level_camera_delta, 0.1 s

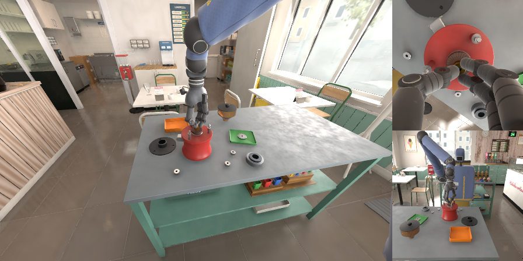R 1 324 526, 0 100 0, 63 0 78, 0, tips 0 -9 173, 15 14 177, -15 12 177. Camera 1336, 0 57 82, 100 0 0

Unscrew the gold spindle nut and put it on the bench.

R500493499500496500507t500491503i500502500m500504500
